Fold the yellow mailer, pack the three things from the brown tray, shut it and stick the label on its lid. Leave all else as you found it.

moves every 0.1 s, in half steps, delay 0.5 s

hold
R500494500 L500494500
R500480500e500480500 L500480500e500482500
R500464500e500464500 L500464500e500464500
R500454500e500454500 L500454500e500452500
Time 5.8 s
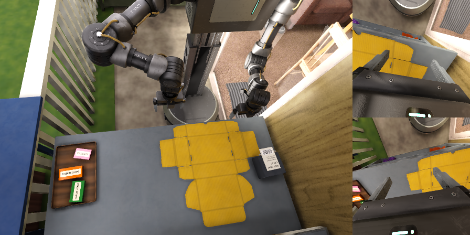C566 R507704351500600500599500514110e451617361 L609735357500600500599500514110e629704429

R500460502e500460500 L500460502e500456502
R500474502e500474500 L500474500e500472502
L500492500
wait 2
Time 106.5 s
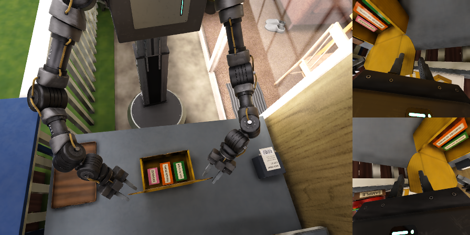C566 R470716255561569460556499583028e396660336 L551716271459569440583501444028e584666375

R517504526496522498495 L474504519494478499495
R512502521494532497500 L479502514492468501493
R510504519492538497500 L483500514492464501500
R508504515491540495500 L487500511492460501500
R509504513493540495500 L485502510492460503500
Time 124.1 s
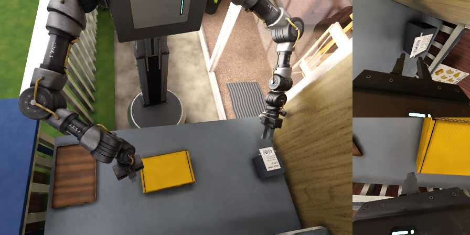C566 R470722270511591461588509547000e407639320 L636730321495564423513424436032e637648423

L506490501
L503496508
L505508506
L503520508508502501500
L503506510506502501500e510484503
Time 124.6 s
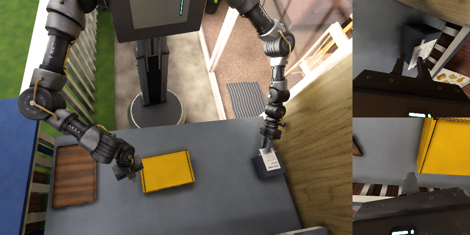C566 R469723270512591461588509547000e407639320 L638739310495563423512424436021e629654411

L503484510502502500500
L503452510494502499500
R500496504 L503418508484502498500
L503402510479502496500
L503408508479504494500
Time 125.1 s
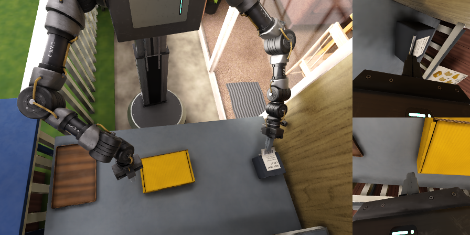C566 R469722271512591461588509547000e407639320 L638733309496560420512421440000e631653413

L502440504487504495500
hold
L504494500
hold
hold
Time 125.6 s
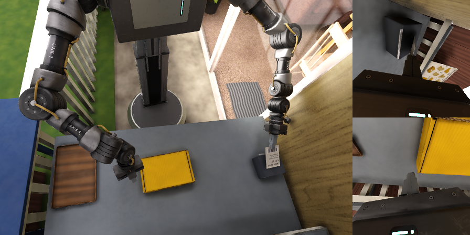C566 R469722271512591461588509547000e407639320 L638719309497550413511414450000e637647422

L447496494498504498500
L394496486
L355500480498504500500e482526480
L357496480496502498500e477530472
L353498480494502499500e468540467
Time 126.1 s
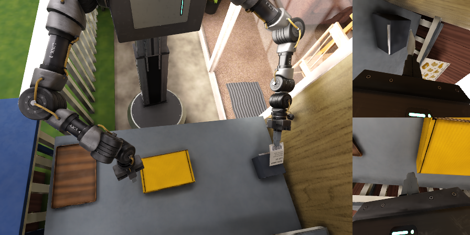C566 R470722270511591461588509547000e407639320 L638714309498547412510412453000e638646423

L359498481494500499500e460548466
L359498481494500501500e451552461
L359498481496500500500e443554458
L359498481496500498500e432556453
L357498481494500499500e424558452
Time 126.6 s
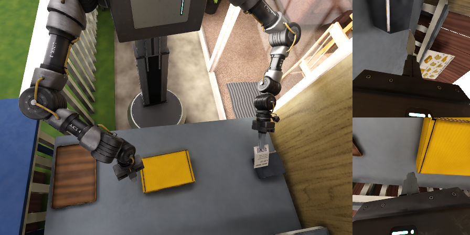C566 R470722270511591461588509547000e407639320 L611713305497544410508411456000e633652418

L357498481494500499500e416556449
L361498481494500499500e408554450
L361498481e398550451
L363498481496500500500e390544452
L361496481494500501500e384536452
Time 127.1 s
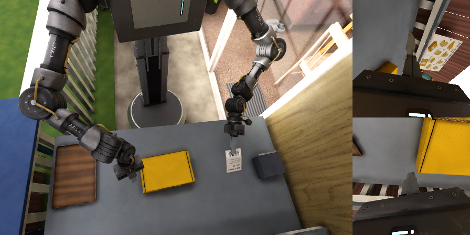C566 R470722270511591461588509547000e407639320 L575713300497540409507409460000e618666407

L361498481494500499500e376530453
L361498481496498498500e373524458
L359500481496498498500e365518463
L368518484496500498500e365512477
L386532488496500498500e374506490
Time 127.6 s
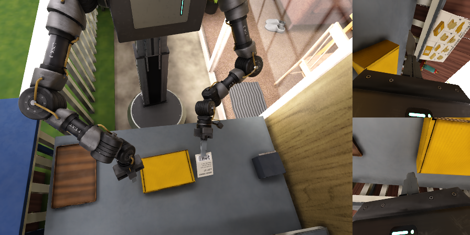C566 R470722270511591461588509547000e407639320 L540712295497536407507407464000e592678395

L427526496
L474510499
hold
hold
hold
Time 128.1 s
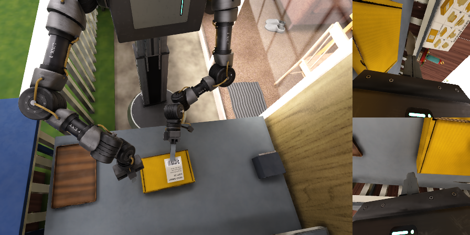C566 R470722270511591461588509547000e407639320 L506714290498532405506406468000e559682387

hold
L498526502
R506500501 L498554504
R538502500494494499500 L499570512
R574502500490488499500 L498566520
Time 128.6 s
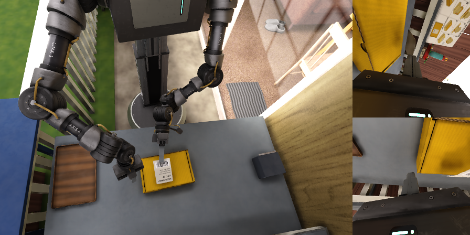C566 R470722270511591461588509547000e407639320 L500717290498532405506405468000e555682387

R595504500488486499500e565510491 L498558520
R600504499486486502500e571506490 L498546516
R600506499486484500500 L499526508
R595512500488486499500
R572536500490488499500 L500502502500500500500
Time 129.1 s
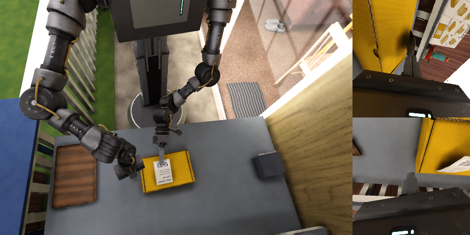C566 R474723270513590459587510549000e411640320 L499727291498532405506405468000e549684390

R550560501492492499500
R522566502
R508550499e523520512 L500502500500500500510
R498528500e511508505 L500502500500500500509
hold
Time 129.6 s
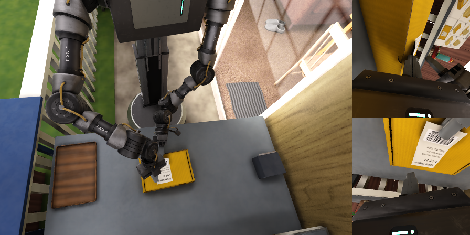C566 R498725270519586452580515558000e429644319 L499735293498531405506405469000e546686392

hold
L498506504
L498502520
L502492540
L517474565
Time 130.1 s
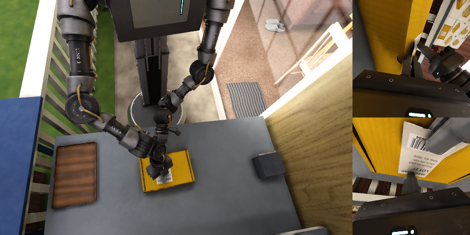C566 R503735270520584449579517559000e434649322 L499734293498530405506405470008e545685392

R498512498 L539454566e587512521
R498496502 L566454555e600504517
R495482511 L589458539e608496514
R490480537 L602462529e611490518
R487492562 L596464530e603484519
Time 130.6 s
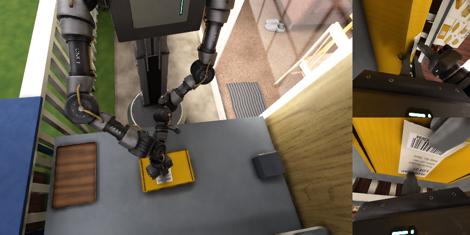C566 R503735270521584449579517560000e433649322 L499733299498531405505405469008e552688396

R490516553 L563476521
R494532523 L525488509
R498528500
hold
R498498500
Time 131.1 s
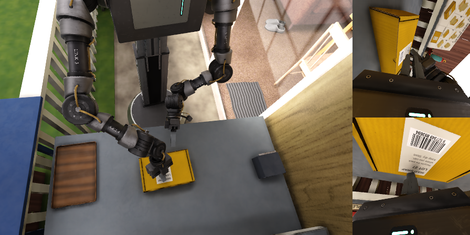C566 R502733275520584450578517560000e429648321 L518722311498532405506405468008e578687400

R495482511 L502502496
R492480537
R486492560
R489516549e487514507
R496532521e503512506
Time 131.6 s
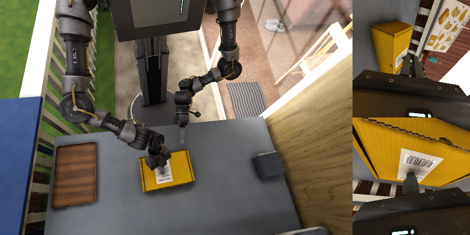C566 R501735280521584449579517559000e428650322 L523720313498531405506405469008e581686401

R502528500
hold
hold
hold
hold
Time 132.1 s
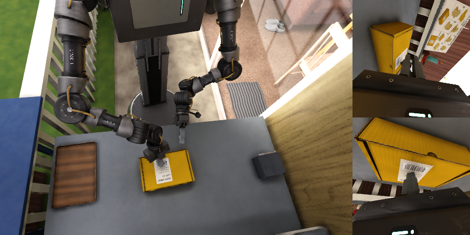C566 R499735289520584450579517560000e424652323 L523720313498531405506405469008e581686401

hold
hold
hold
L501502494
hold
R500516500
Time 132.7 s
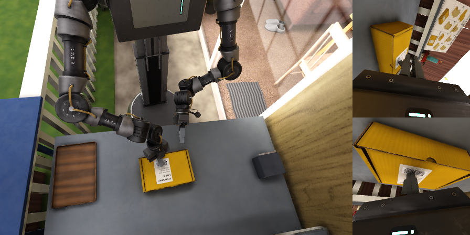C566 R499736289520584449579517559000e424652323 L523720313498531405506405469008e581686401

L502502496
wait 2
R488474501502500502527 L512498501502500500513
R472436503502500502540 L525496503502500500526
R442420500500500500540e434458487 L533492504
R412440506500500500536 L529490507500500500539
R392460508 L529488509
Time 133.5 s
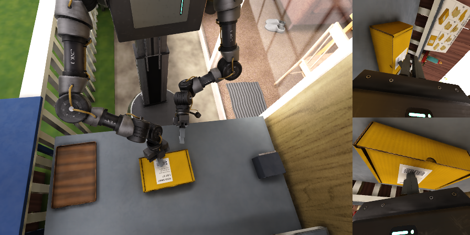C566 R499736289520584449579517559000e424652323 L523720313498531405506405469008e581686401

R386472508500500500516 L527490507498500500523
R386478508e390466524 L529492505
R394480508 L529492505
R432486505 L521494504
R474494503
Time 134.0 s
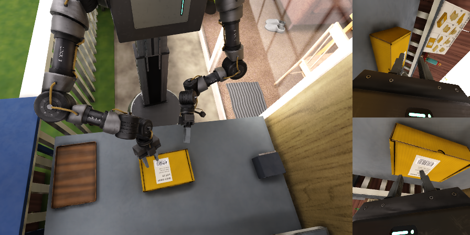C566 R483722290520584449579517559051e407644322 L530718314498532405506405468047e588684403

hold
hold
hold
hold
hold
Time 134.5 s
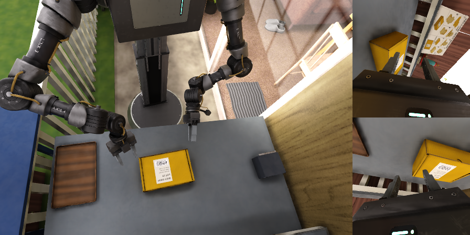C566 R463718292520584450578517560059e387638328 L536716315498531405506405469059e594683404

R498498500 L498498504
L498498504
L498500504
hold
hold
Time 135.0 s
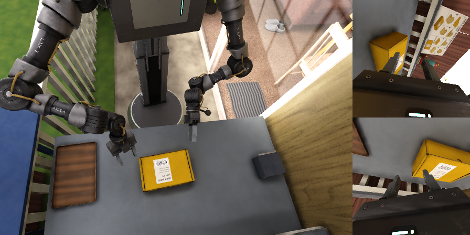C566 R463718292520584450578517560059e387639328 L536716315498531405506405469059e593683404

hold
hold
hold
hold
hold
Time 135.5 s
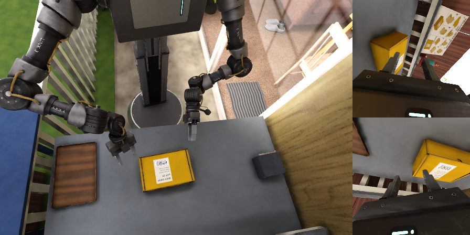C566 R463718292520584450578517560059e387638328 L535716315498531405506405469059e593683405

hold
hold
hold
hold
hold
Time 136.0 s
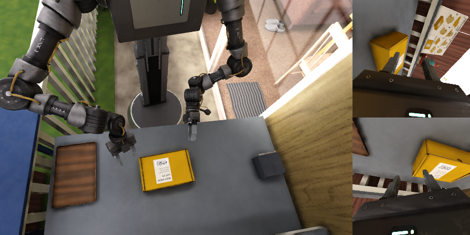C566 R463718292520584450578517560059e387638328 L535716315498531405506405469059e593683405

hold
hold
hold
hold
hold
